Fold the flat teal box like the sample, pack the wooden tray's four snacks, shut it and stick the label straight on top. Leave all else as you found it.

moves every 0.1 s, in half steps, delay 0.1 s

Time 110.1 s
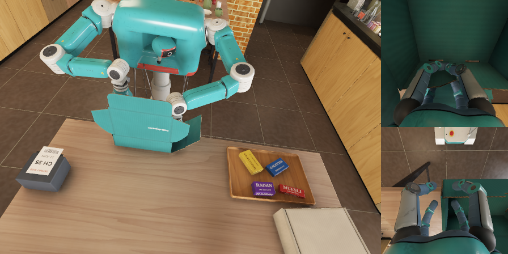C549 R442675418500600499564500423045t500471623i529500623m500529623r471500623e374631440 L501688390500600499434501575001t500506624i506500622m500491623r492500623e566617420

R495494414e522480484 Lt501471477i467504468m502523485r528505479
R497532428 Lt501472477i467504468m502523485r528505479
R497560454 Lt501471477i467504468m502523485r528506479
R500578480 Lt501471477i467504468m502523485r528506479
R500578496t500501500i499500500m500499500r501500500 Lt501471477i467504468m502523485r528506479
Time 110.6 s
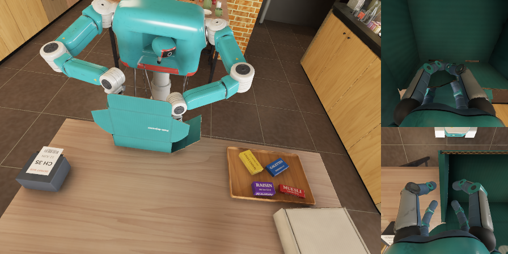C549 R441677400499600500565500424046t500471623i529500623m500530623r470500623e378628437 L501688390500600499434501575001t500506624i506500622m500491623r492500623e566617420

R500562502 Lt501471477i467504468m502523485r528506479
R500540502t500505500i496500500m500495500r505500500 Lt501471477i467505468m502523485r528506479
R500520502t500505500m500495500 Lt501471477i467505468m502523485r528506479
Rt500505500i496500500m500495500r505500500 Lt501471476i467505467m503523485r528506478
R498498502t500505500i496500500m500494500r505500500 Lt501471476i467505467m503523485r528506478
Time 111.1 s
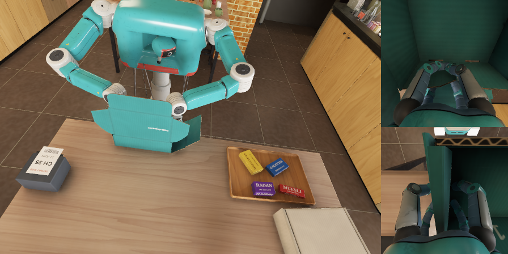C549 R441692400499600499565500424037t500475623i526500623m500526623r474500623e380635439 L501688390500600499434501575001t500506624i506500622m500491623r492500623e566617420

Rt500505500i496500500m500495500r505500500 Lt501471476i467505467m503523485r528506478
Rt500505500i496500500m500499500r505500500 Lt501471476i467505467m503523485r527506478
R498498500t500505500i501500500r505500500 Lt501471476i467505467m503523485r527506478
R496498502t500505500r505500500 Lt501471476i467505467m503522485r527506479
Rt500500499r505500500 Lt501471476i467505467m503522485r527506479
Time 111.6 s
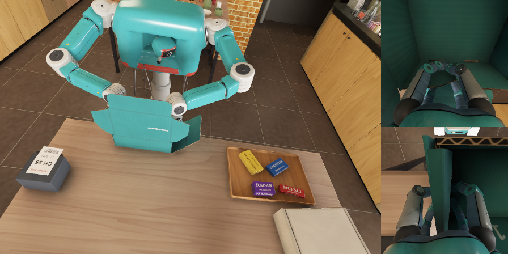C549 R441692400500600499565500424030t500481623i524500623m500524624r480500623e379635439 L501688390500600499434501575001t500506624i506500622m500491623r492500623e566617420

Rt500499500r505500500 Lt501471476i467505467m503522485r527506479
R498498500r506500500 Lt501471476i467505467m503522485r527506479
Rt500508497i490500496m500487495r510500495 Lt501471476i467505467m503522486r527506479
Rt500518491i477500489m500475487r522500486 Lt501471476i467505467m503522486r527506479
Rt500524485i466500480m500464478r531500476 Lt501471476i467505467m503522486r527506479
